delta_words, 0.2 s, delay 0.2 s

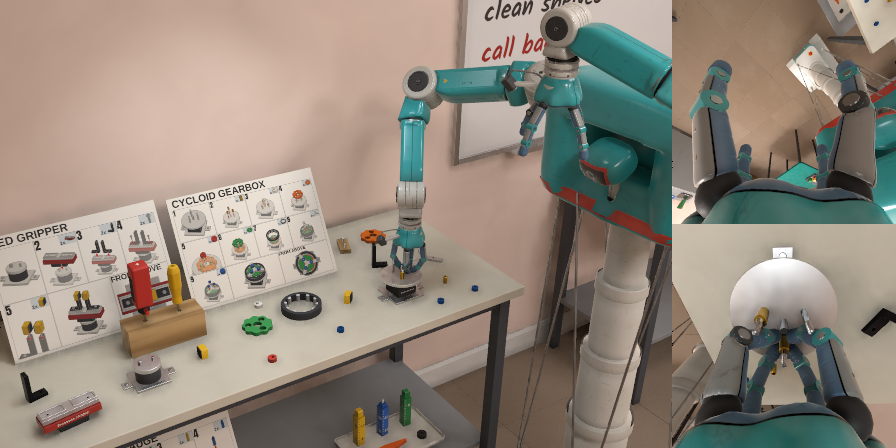R 178 1080 1860, 0 100 0, 26 0 97, 13, tips 0 -13 121, 13 0 121, 0 13 121, -12 0 121. L 390 544 1390, 0 100 0, -54 0 84, 126, tips 0 73 123, 73 0 123, 0 -73 123, -73 0 123. Base. Camera 1151, -1 45 89, 100 1 0

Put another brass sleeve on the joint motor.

R right 0 open 22t500486503i508500502m500508502r492500501 L right 0 B500500500
